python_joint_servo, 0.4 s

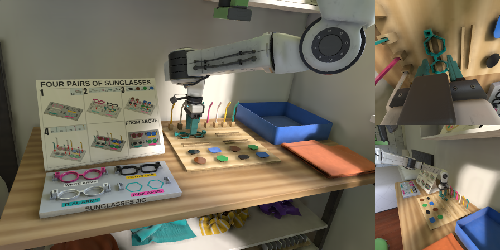R joints -49 74 101 63 -81 -73 67, 884 128 49, 0 0 -100, -99 -11 0, 47. Torso joints 461. Base. Camera -172 419 508, 90 -23 -37, -21 -97 9
arm.servo_j([-0.857, 1.294, 1.762, 1.093, -1.407, -1.276, 1.173])
arm.gripper.move(0.047)
torso.move(0.461)
base.move(0.000, 0.000, 0.000)

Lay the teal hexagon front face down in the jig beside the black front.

arm.servo_j([-0.842, 1.278, 1.793, 1.057, -1.415, -1.236, 1.187])
torso.move(0.462)
